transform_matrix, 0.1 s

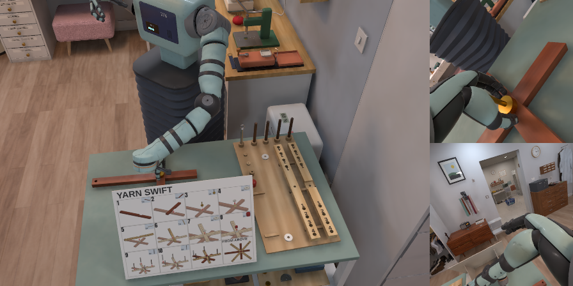R 342 71 596, -2 91 -41, 100 4 4, 81, tips 13 -10 103, 18 89 104, 3 90 105. L 438 271 34, 0 1 -100, 87 50 1, 37, tips 13 -14 104, 20 -64 105, 5 -64 105. Base. Camera 1092 1012 1185, -56 -41 -72, -59 81 -1
right matrix: -0.055 0.998 -0.016 0.342 0.413 0.038 0.910 0.071 0.909 0.043 -0.415 0.596; gripper: 0.081; thumb: 0.013 -0.010 0.103; index: 0.018 0.089 0.104; middle: 0.003 0.090 0.105
left matrix: -0.499 0.867 0.003 0.438 0.867 0.499 0.011 0.271 0.008 0.008 -1.000 0.034; gripper: 0.037; thumb: 0.013 -0.014 0.104; index: 0.020 -0.064 0.105; middle: 0.005 -0.064 0.105
base: 0.000 0.000 0.000

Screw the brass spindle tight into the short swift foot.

right matrix: -0.055 0.998 -0.016 0.342 0.413 0.037 0.910 0.072 0.909 0.043 -0.415 0.596
left matrix: -0.837 0.547 0.004 0.437 0.547 0.837 0.005 0.272 0.000 0.006 -1.000 0.034; gripper: 0.038; thumb: 0.012 -0.014 0.104
